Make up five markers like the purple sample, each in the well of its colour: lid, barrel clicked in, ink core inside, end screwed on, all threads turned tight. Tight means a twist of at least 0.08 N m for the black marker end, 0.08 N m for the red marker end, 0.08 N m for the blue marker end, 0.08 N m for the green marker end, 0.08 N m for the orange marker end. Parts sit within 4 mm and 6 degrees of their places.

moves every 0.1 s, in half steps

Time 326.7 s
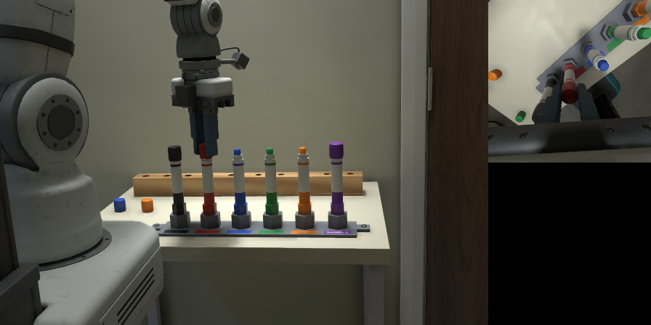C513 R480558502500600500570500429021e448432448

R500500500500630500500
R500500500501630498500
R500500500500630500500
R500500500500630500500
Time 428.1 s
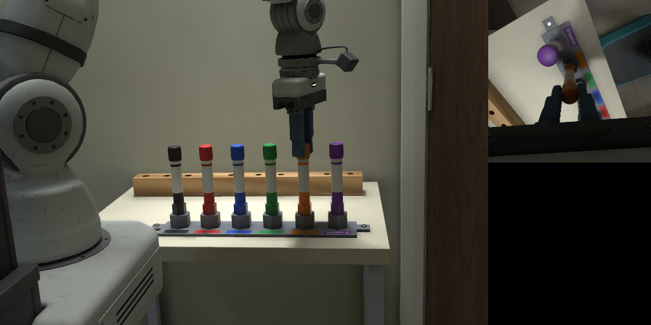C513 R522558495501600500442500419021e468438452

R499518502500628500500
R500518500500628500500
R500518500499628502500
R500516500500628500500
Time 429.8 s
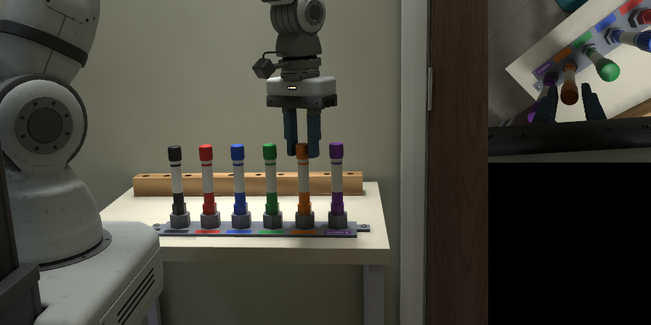C513 R522559495501600500423501564032e468438452

R500494500500474500500
R500486500500448500500
R500476500500420500500
R499464502500400500500
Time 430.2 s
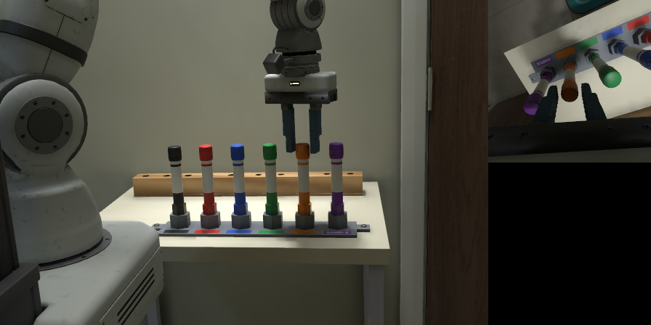C513 R522557495501600500407501536032e467438451

R496454500499390502500
R489448498499390502500
R483442497500390500500
R477442495500388500528
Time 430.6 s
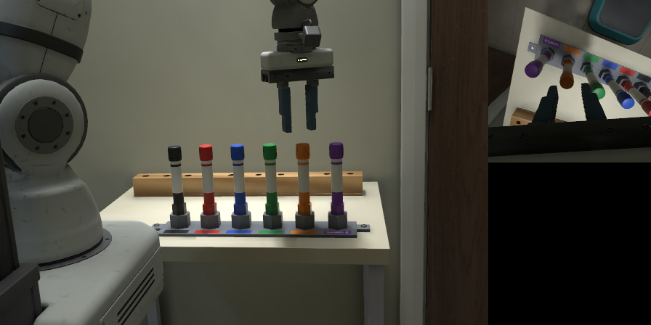C513 R520546495501600500407501462032e461435447

R471442494500388500500
R471446494499388502500
R471452494499388502500
R474458496499388502500
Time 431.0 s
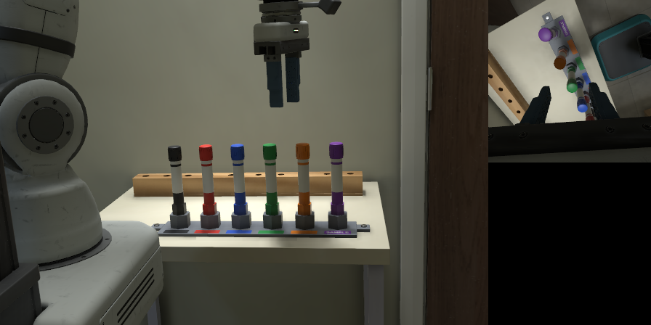C513 R515537494501600500452500412052e453431441

R477464495500390500500
R479468496500392500500
R482476496500398500500
R483484497499408502500
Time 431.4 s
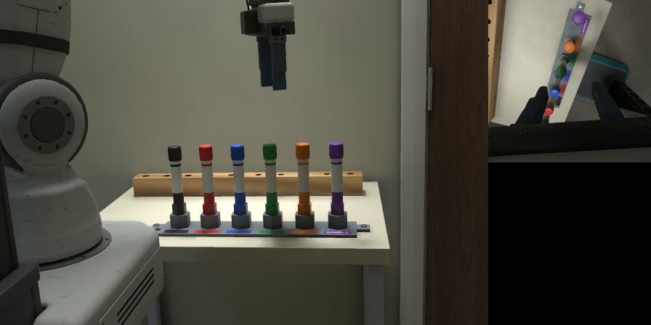C513 R510529493501600500533500406060e448430437

R490492497499430502500
R494498499499454502500
R498502499500478500500
hold
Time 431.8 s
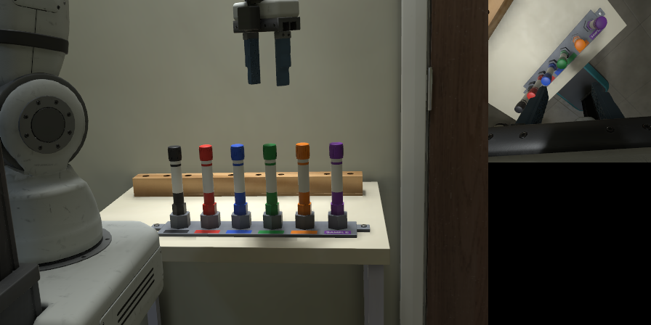C513 R508528493500600500564500423060e447430436

hold
hold
hold
hold
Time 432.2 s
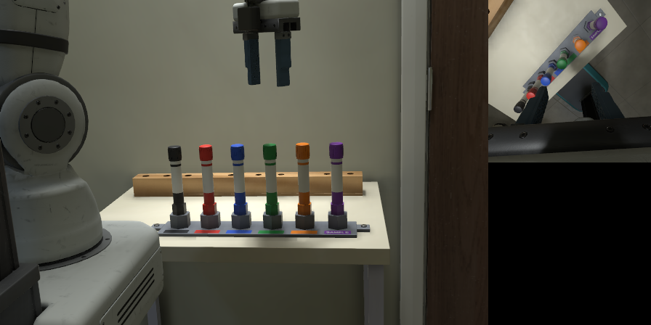C513 R508528492501600500565500424060e447430436

hold
hold
hold
hold
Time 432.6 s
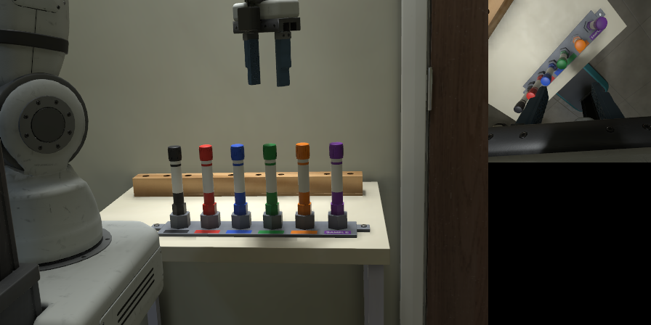C513 R508528492501600500565500424060e447430436

done
